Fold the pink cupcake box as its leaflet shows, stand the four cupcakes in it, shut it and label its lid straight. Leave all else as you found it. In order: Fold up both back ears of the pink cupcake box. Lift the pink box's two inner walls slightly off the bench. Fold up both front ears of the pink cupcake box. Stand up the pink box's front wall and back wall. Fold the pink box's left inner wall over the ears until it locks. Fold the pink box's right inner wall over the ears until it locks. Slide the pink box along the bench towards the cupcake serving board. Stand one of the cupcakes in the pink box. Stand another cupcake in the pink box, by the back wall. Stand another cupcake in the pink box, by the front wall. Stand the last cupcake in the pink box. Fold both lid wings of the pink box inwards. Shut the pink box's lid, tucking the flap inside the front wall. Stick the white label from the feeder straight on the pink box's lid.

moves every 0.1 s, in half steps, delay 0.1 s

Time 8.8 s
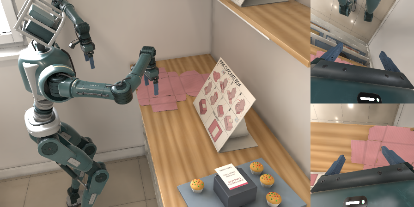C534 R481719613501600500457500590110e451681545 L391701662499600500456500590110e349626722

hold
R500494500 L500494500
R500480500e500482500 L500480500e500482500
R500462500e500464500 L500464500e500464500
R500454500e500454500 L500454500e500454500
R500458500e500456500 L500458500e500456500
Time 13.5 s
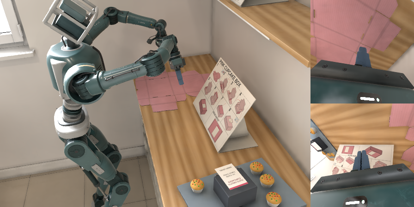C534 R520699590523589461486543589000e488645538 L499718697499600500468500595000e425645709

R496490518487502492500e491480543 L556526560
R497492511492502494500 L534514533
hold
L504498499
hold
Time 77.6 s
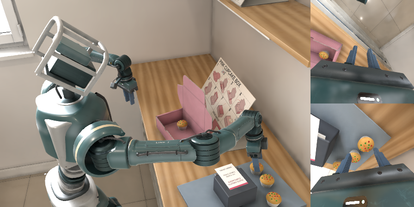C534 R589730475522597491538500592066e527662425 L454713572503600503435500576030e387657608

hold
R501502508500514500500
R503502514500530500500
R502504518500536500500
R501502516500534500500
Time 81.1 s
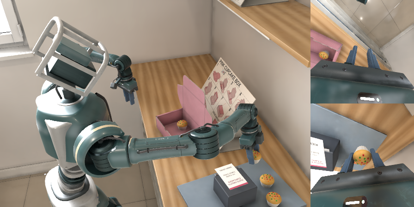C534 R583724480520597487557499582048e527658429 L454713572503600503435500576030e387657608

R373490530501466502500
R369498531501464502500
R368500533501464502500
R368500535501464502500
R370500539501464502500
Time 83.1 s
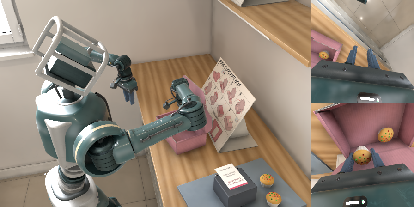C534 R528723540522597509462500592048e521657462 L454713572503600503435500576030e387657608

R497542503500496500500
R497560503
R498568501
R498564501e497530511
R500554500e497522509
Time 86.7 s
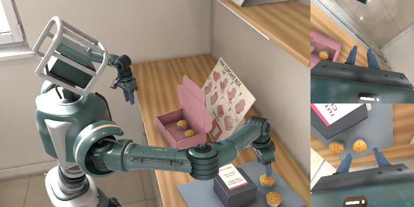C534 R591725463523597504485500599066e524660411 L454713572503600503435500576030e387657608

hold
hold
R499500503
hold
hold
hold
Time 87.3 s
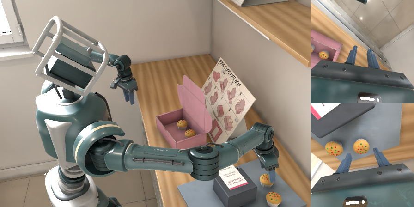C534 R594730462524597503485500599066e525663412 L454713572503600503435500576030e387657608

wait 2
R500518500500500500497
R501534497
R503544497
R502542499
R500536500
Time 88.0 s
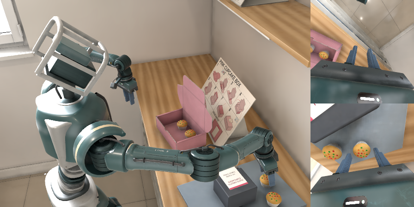C534 R594736462524597503485500599066e525665413 L454713572503600503435500576030e387657608

R500526500
R500514500500500500497
hold
R500500500500500500497
hold
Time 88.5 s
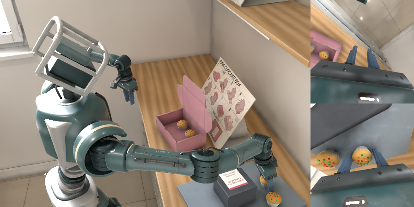C534 R594742462524597503485500599057e525668414 L454713572503600503435500576030e387657608

R500500500500500500497
hold
R500500500500500500497
hold
hold
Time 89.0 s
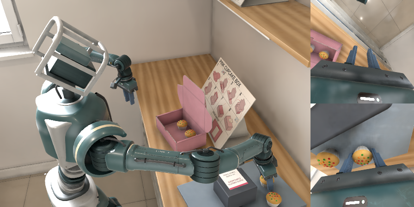C534 R594742462524597503485500599052e525668414 L454713572503600503435500576030e387657608

hold
R500500500500500500497
R500498500500500500496
R499498498
hold
hold
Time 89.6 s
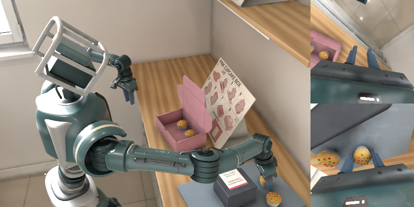C534 R594741461524597503485500599048e525668414 L454713572503600503435500576030e387657608

hold
R500460500
R495420504e496460487
R470396516502498499500e492446475
R436402530500494500500
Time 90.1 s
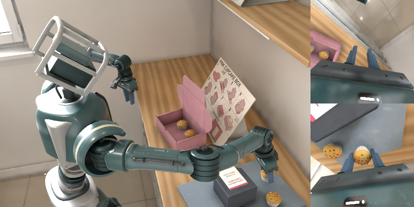C534 R593731462524597504485500599048e525664412 L454713572503600503435500576030e387657608

R405436544500490500500
R382470558501488502500
R373494561499488503500
R372498564501486502500
R371500568501486502500e503484514
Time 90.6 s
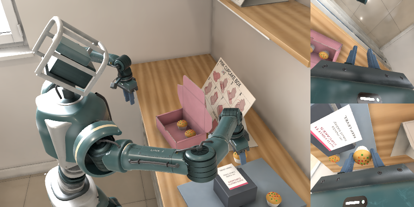C534 R562719477524597506474500597048e521656405 L454713572503600503435500576030e387657608

R375500575501486502500
R389500590500486500500
R400502605500486500500
R414502617501486502500
R423502623501486502500e511486623
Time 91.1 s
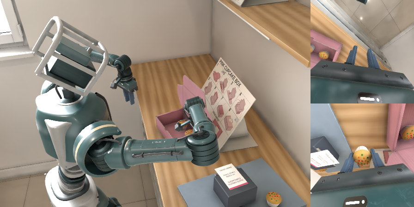C534 R535719501523597509462500593048e525652423 L454713572503600503435500576030e387657608

R426500628501486502500
R430500626500488500500
R430500626500488500500
R430500625500486500500
R432500619503486501500
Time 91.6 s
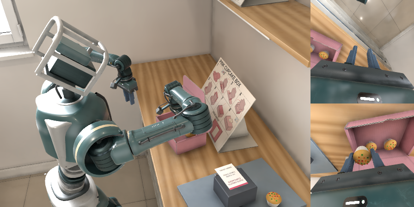C534 R518719531521597510453501588048e524651450 L454713572503600503435500576030e387657608

R440504611503488501500
R452514590502490499500
R461524568502492499500
R481518538
hold
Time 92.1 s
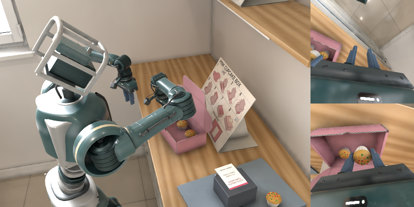C534 R504723555520597513445500584048e514655476 L454713572503600503435500576030e387657608

hold
hold
hold
hold
R496520495
R495544491
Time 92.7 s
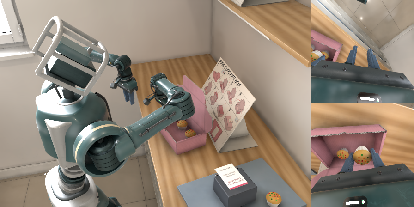C534 R504723555520597514445500584048e513657477 L454713572503600503435500576030e387657608

R496564493
R497570497
R497564499
R500554500
R500538500
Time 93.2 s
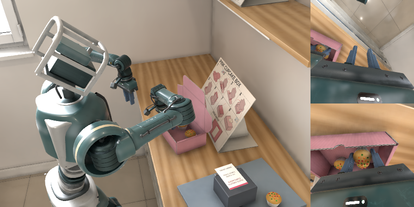C534 R503738554520597513445500584048e513664478 L454713572503600503435500576030e387657608

R500524500
R500512500
hold
hold
hold
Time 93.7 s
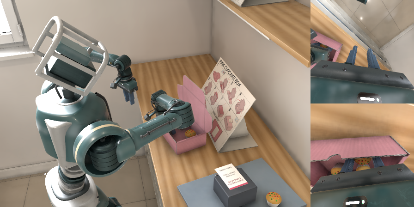C534 R503744554520597513445500584048e513667478 L454713572503600503435500576030e387657608

R500498500500502500518
R500490500
R500452500
R504412492e508442485
R522394463500504500500
R539406432500510500500
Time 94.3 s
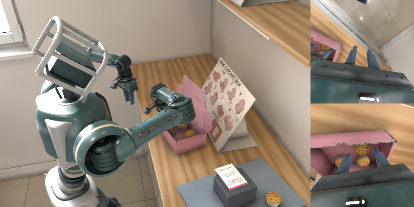C534 R504731553520597514446500584066e513661477 L454713572503600503435500576030e387657608

R556444403498516501500
R567478383498518501500
R572496373498520501500
R572500373498520501500
R572502373498520501500
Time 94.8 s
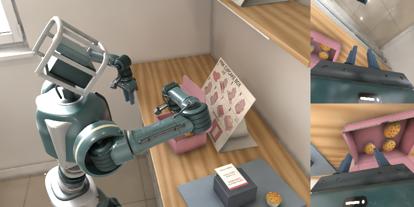C534 R520720526522597511459499591066e523651452 L454713572503600503435500576030e387657608

R572502373498520501500
R572502373500520500500e496500375
R571502377498520501500
R578500379498520501500
R584500386498520501500
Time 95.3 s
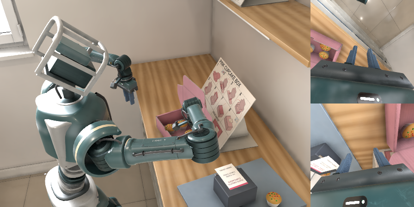C534 R539721493523597506476499597066e525652419 L454713572503600503435500576030e387657608

R595502393499520498500
R601502399499520498500e478512440
R604502402498520501500e480508454
R605500404498518501500e485508469
R607502403499518498500e491512480
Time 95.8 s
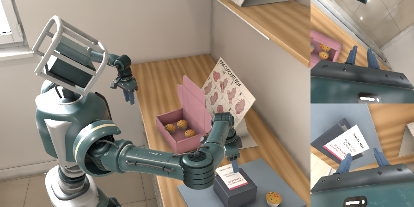C534 R567721463523597501495500600066e518656397 L454713572503600503435500576030e387657608

R607502403499520498500e494508487
R601506410499520498500
R593514419500518500500
R568536439500512500500
R541554463499506498500
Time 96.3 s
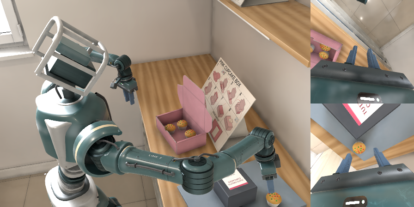C534 R592725440523597498511500599066e519660398 L454713572503600503435500576030e387657608

R518540485
R507516496499502498500
R501500502
hold
hold
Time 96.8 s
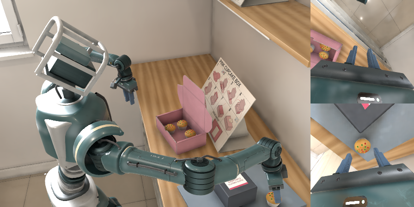C534 R594730438524597497512500599066e519662399 L454713572503600503435500576030e387657608

hold
R499518503500500500497
R497534505500500500496
R497546505
R499544503500500500497
R500536500
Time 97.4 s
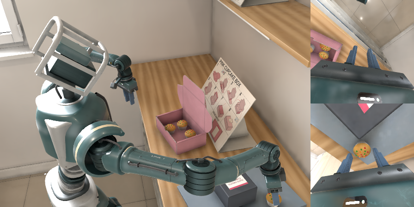C534 R594736439524597497512500599062e520664400 L454713572503600503435500576030e387657608

R500524500500500500497
R500512500
R500506500500500500497
hold
R500500500
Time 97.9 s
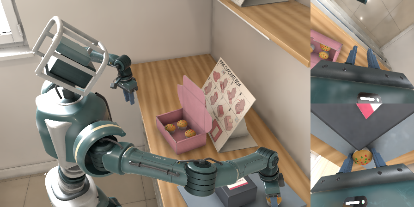C534 R594741439524597497512500599053e521666401 L454713572503600503435500576030e387657608

hold
hold
R500500500500500500497
R500500500500500500496
hold
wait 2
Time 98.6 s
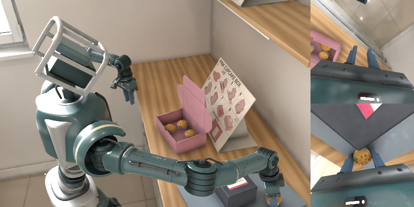C534 R594741439524597497512500599049e521666401 L454713572503600503435500576030e387657608

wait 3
R500494500
R500464500
R497428503
R481404519500498500500e488456483
R458402539500494500500e487458481
R432432561500492500500e488470483
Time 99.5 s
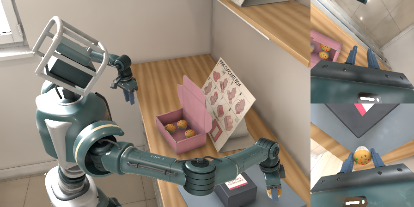C534 R591726442524597498511500599049e519659397 L454713572503600503435500576030e387657608

R411466580500490500500
R401490588498490501500
R399496590501490502500
R396500593501490502500
R396502593501488502500e514482537
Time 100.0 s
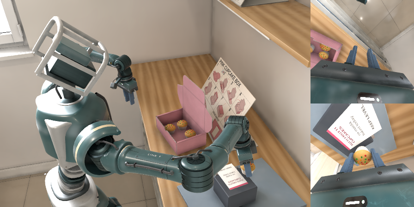C534 R567719463524597499503500600049e519656398 L454713572503600503435500576030e387657608

R400500592501488502500e518482549
R404500593501490502500e521486558
R409500600500490500500e524484578
R414500604500488500500
R421500611501488502500
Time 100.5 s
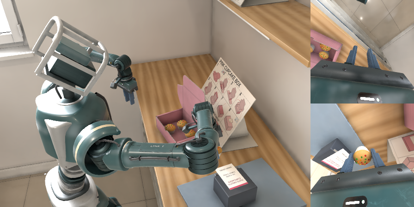C534 R544719485524597501494500600049e523652411 L454713572503600503435500576030e387657608

R426502613501490502500
R429500616500490500500
R432500613500488500500e494490616
R435500608502488499500
R440504600502490499500
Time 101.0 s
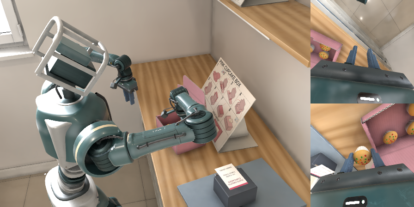C534 R524719515524597503484501599049e525650441 L454713572503600503435500576030e387657608

R451514582503494501500
R465522560501494502500
R483518531
R493508511
R500500500502500499500
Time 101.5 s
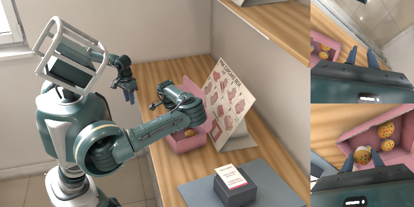C534 R513723534523597505477501597049e521652461 L454713572503600503435500576030e387657608

hold
R500502500
R495520504
R489542504
R491562503
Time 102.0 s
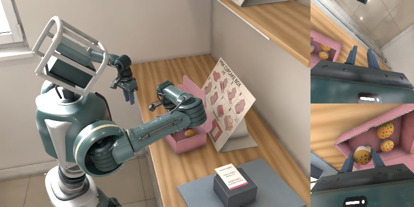C534 R512726534523597506477500597049e521655462 L454713572503600503435500576030e387657608

R496568501
R500564500
R498552501
R497538499
R500526500
